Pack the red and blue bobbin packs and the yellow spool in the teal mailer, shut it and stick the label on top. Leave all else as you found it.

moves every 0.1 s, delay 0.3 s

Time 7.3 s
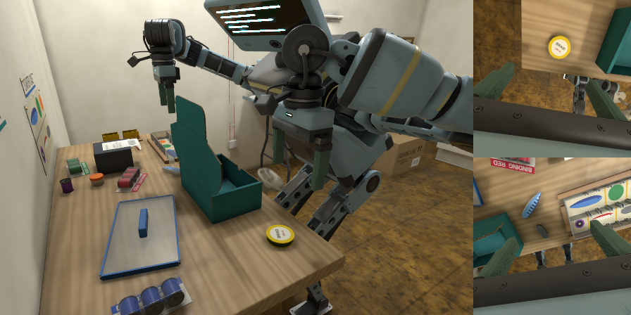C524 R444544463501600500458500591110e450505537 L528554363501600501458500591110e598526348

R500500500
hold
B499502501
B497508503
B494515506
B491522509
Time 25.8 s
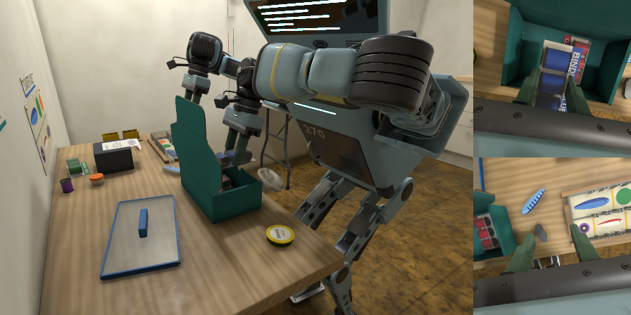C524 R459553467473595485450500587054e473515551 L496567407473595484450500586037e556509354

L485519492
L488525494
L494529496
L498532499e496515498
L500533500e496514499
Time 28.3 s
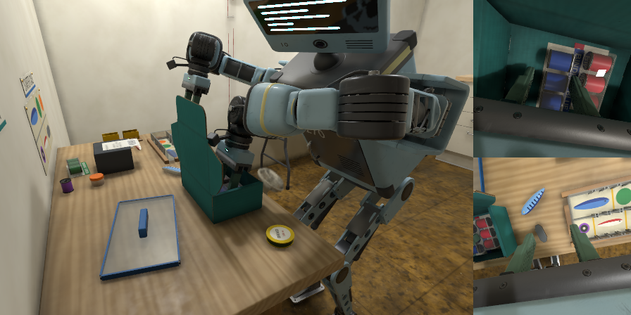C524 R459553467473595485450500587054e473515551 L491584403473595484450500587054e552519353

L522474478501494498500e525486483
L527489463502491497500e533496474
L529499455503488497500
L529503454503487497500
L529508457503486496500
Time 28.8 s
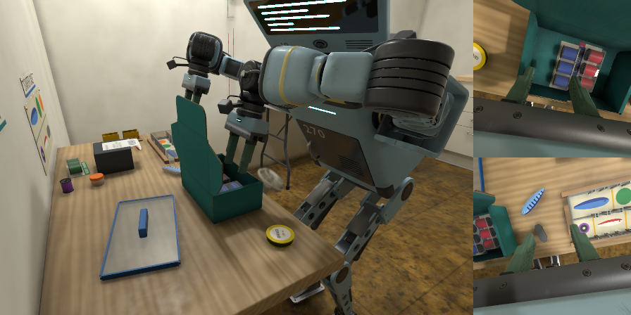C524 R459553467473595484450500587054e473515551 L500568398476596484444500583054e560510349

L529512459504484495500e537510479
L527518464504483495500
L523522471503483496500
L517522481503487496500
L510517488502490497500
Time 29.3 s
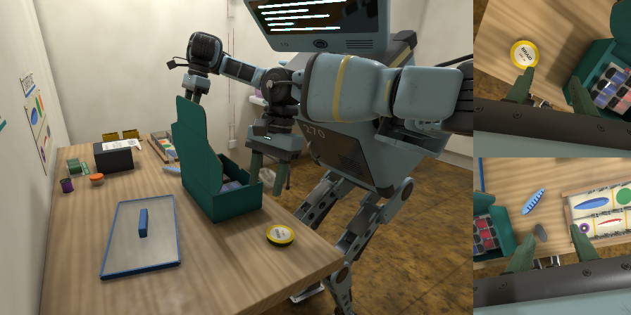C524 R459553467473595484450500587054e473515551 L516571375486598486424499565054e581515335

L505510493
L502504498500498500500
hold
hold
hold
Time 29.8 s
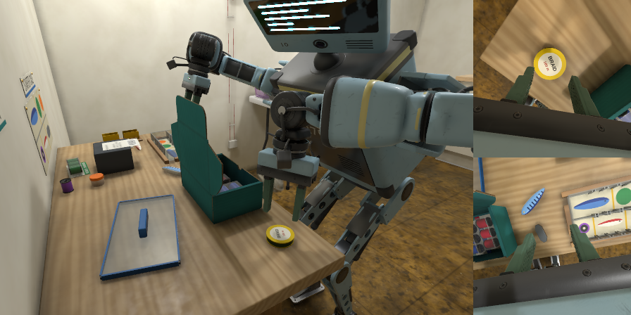C524 R459553467473595484450500587054e473515551 L523580367493599488413500550054e590521331

hold
L500510495500500500532
L500521491
L499527492
L498525495e499507499
L499521498e497506500
L499514499
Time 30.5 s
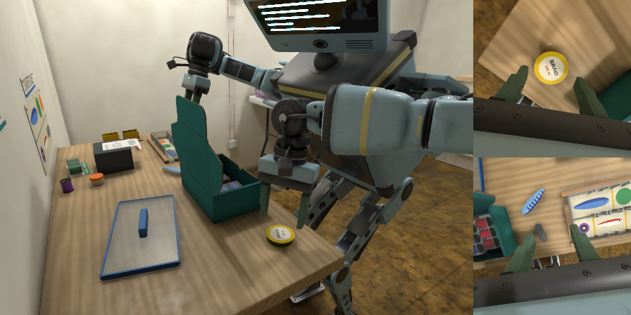C524 R459553467473595485450500587054e473515551 L523586365493599488413500550084e590524330

L499508499
hold
hold
hold
L499503499500500501468
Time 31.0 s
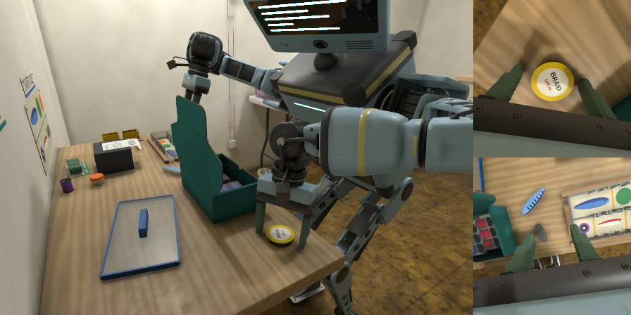C524 R459553467473595484450500587054e473515551 L523593364493599488413500549086e590526330

hold
L499503500501501501500
hold
hold
hold
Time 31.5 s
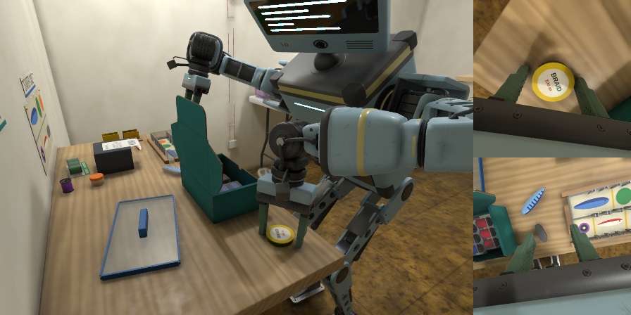C524 R459553467473595484450500587054e473515551 L523594364494599487413501549059e590526330

L499503500500500501493
L499503500500500501504
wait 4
L499491500
L498478500
L499462501
L498454504500501500500e501478504
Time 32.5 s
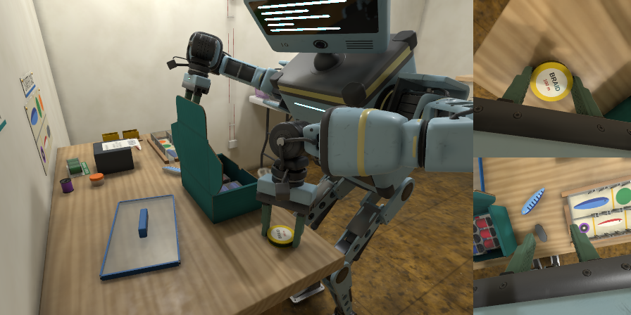C524 R459553467473595484450500587054e473515551 L523593364494599487413501550059e590526330

L490458516500505499500e487476509
L482467530500508499500e472480514
L477474539500511499500e465482518
L475477541500512500500
L474482543500513501500
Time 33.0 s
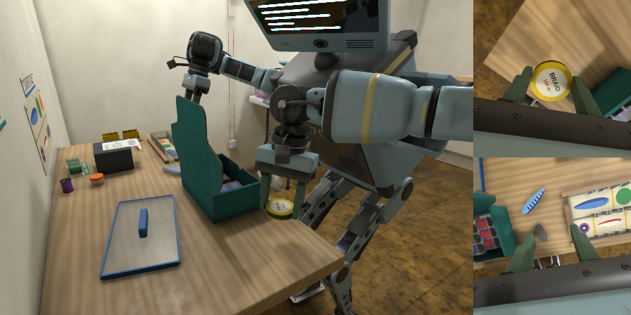C524 R459553467473595484450500587054e473515551 L521575367492599488415500553059e589518332

L474487544500513501500
L474494545500514500500e463492528
L474501546500514500500e463496530
L476506545500513500500e466499530
L478509542500512500500
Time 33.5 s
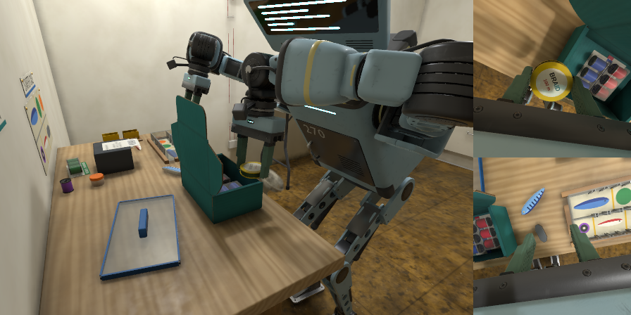C524 R459553467473595485450500587054e473515551 L505563391490599490431500572059e564510346

L483509533500510501500
L488508524501507501500
L494504512501504501500
hold
hold
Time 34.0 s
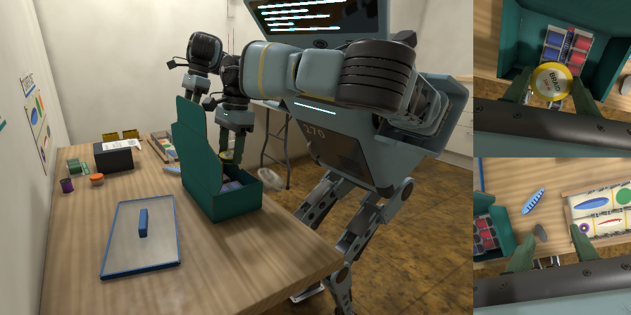C524 R459553467473595485450500587054e473515551 L493567412488599492448501585059e549511359

hold
L492505494
L485511488
L485518488
L489523491
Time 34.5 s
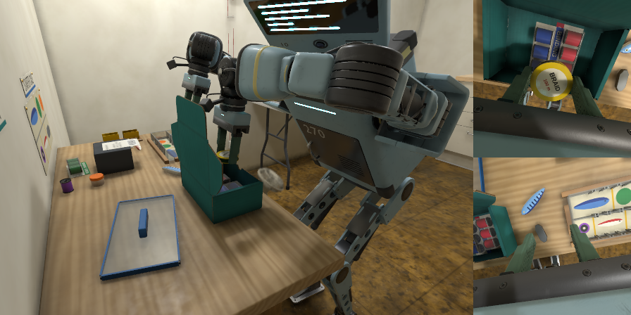C524 R459553467473595485450500587054e473515551 L492568414488599493450500587059e549512359

L495525496e497509500
L499524499
L500519500
L500514500
L500507500
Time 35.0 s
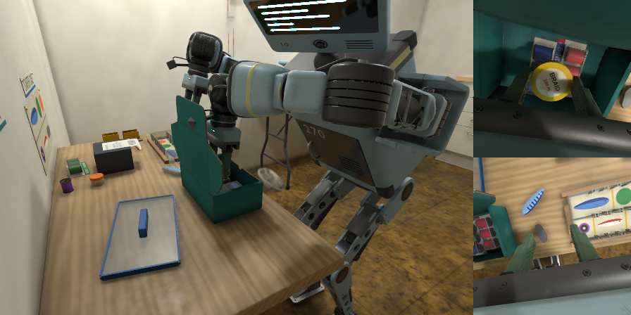C524 R459553467473595485450500587054e473515551 L486578409488599493450500586059e547517359

hold
hold
hold
L500500500500500500518
hold
hold
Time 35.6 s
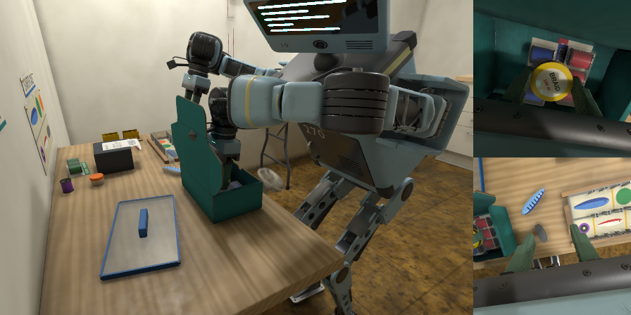C524 R459553467473595484450500587054e473515551 L486584409488599493450500586059e546520359

hold
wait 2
L501495501
L502486501
L505476502
L508470504
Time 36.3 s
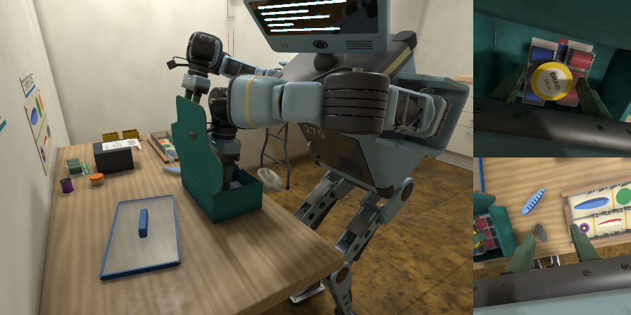C524 R459553467473595485450500587054e473515551 L486584409488599493450500586077e547520359

L509471505
L508477504
L505486503e503488502
L502494501e501493502
hold
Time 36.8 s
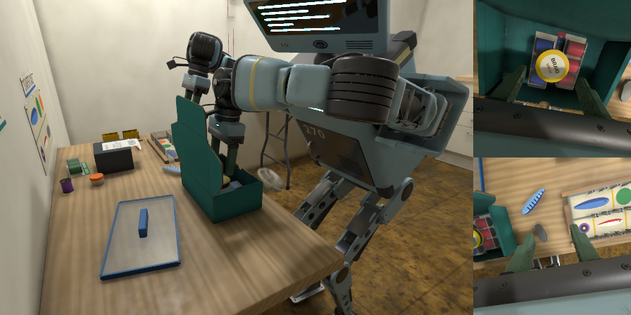C524 R459553467473595484450500587054e473515551 L490571411487599493450500586077e549513358

hold
hold
B496500500
B483501500
B467501501
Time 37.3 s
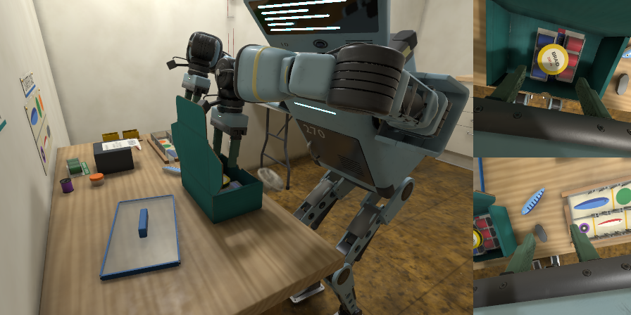C524 R459553467473595485450500587054e473515551 L491568411488599493450500586077e549512359

B456502501
B453502501
B459502501
B474502501
hold
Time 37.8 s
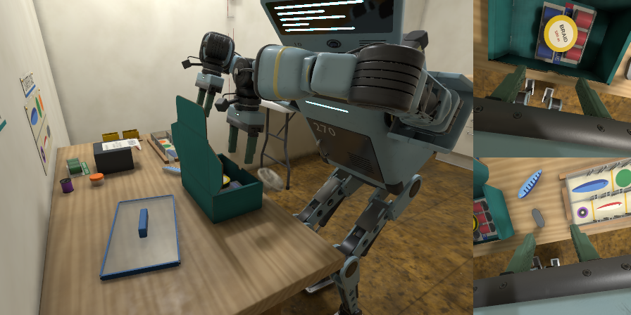C524 R475553475473595484450500587054e488515558 L506568419488599493450500586077e565512367

hold
hold
hold
hold
hold
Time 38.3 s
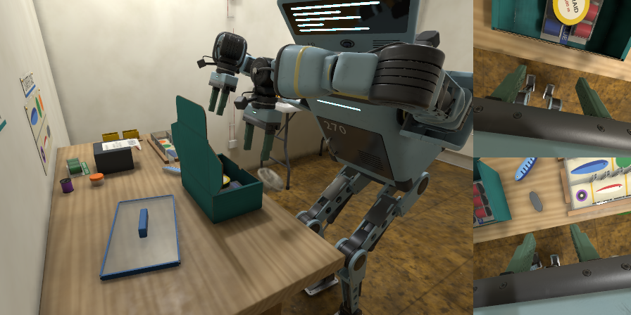C524 R479553477474595484450500587054e494515561 L511568421488599493449500586077e571512369

hold
hold
hold
R494499494498492501476 L499491491500506501460
R487499486496484501500 L496481482500512501460
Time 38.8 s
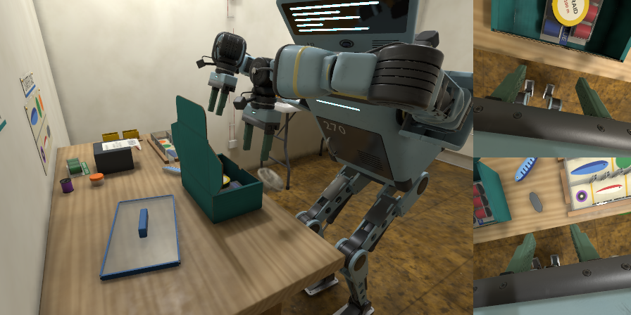C524 R480553477474595484450500587054e494515561 L512568421488599493449500586077e571512369

R483499480495477501500 L494472473500517501460
R480499477494473502500 L493468468500521502500
R479498476493471502500 L492466465500523502500
R479498475492470502500e495507492 L491466464500524502460
R478498476492470503500 L489467464500525502473
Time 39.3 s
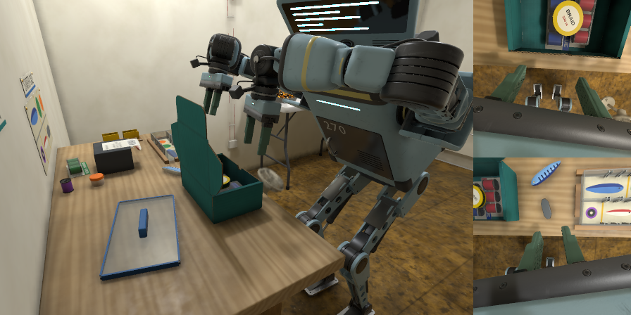C524 R474553471478594472429504571030e493517560 L510559413485599496468499595077e575511365

R479498477493470503500 L488470463500527502500
R480499477493470503500 L487477464500528502500e505500496
R480498476493470503500 L485482466499528503500e501501499
R480498477493470503500 L484488469499528503500e496503502
R480498478492470502500 L484494471500528502500e493506504
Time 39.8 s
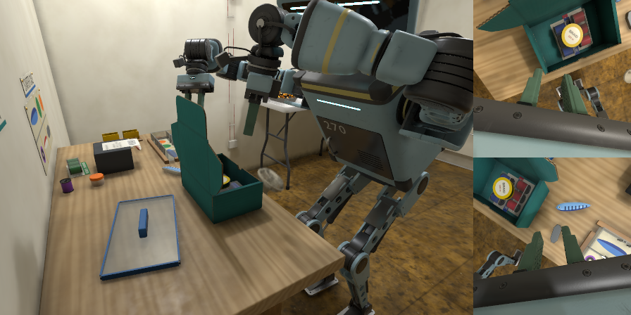C524 R462552456498587451402508517030e489523553 L505541392482598507519497598030e583510359

R480498479493471502500 L483500473500528502500e489506507
R482498480494473503500 L483505475500528502500e486506510
R486499484495478503500 L484508477499527502500
R489500490496485502500 L484508479499526502500
R494499495497492501500 L487507485500521502500
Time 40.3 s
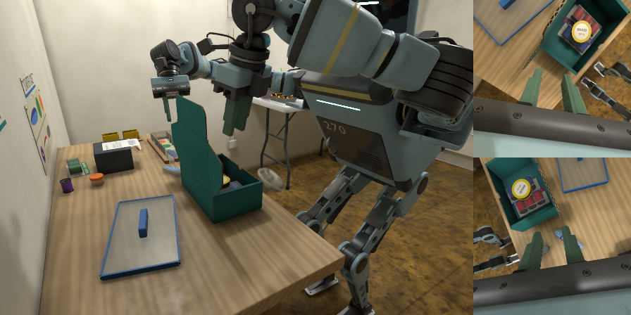C524 R453550445522581446406504468030e485527537 L498538377483597516562498579030e579512360

L491506490500514502500
L496503494499507501500
hold
hold
R503507496 L498509503
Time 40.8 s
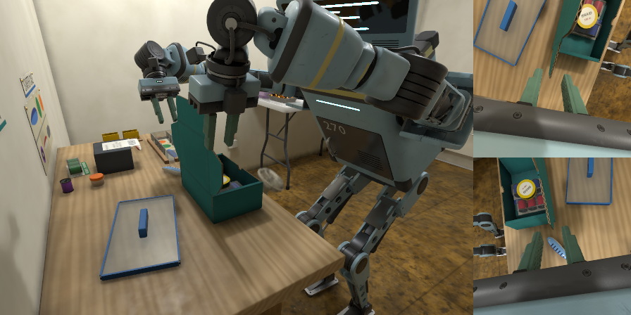C524 R449550441531579447414500450030e485527522 L492542369487597523586500550030e570515369

R506515490 L497519506
R507520487 L497524508
R508519487 L498523508
R508517489 L499522508
R506514491 L499518507501500500500
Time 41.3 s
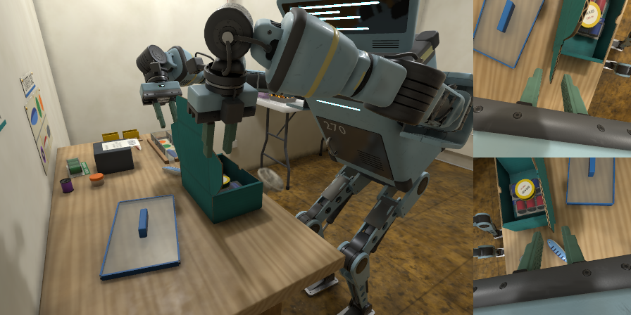C524 R451554439531579447414500450030e485529523 L491547370487597522586500550030e570517368

R504508495 L499510504
R501503498
L500500500
R500500500500499500500
hold
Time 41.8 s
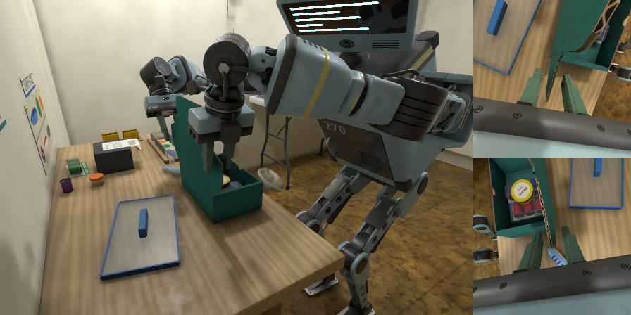C524 R454561434531579447413500450030e485533522 L490556373487597523586500551030e571523365

hold
R500500500500500500470 L500500500500500500470
hold
hold
hold
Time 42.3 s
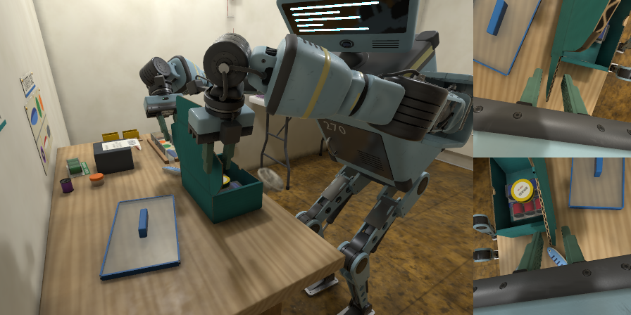C524 R454561434531579447414500449023e485533521 L490556373487597523586500551024e571523365

hold
hold
R502500501500505500500e500496512 L502500501500495500500e505496495
R504500502500511500500e499497521 L503500502500489500500
R506500503500515500500 L505500504500485500500
R507500503500518500500 L506500504500482500500
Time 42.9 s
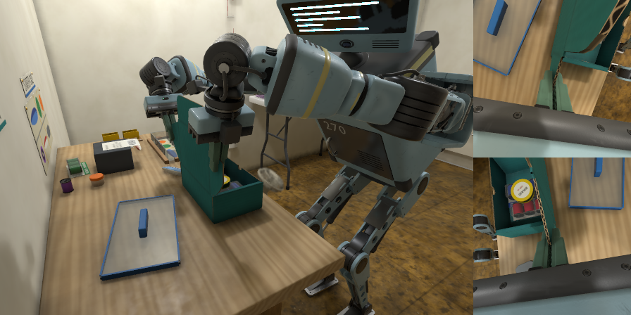C524 R454561434531579447414500449002e485533521 L490556373487597523586500551002e571523365

R508500503500520500500 L506500505500481500500
R508500502500520499500 L505500505501480500500
R508500501500519499500 L505500506501480500500
R508500500500519500500 L504500506501481500500
R508499500501520500500e503488512 L504500507501481500500e506494496
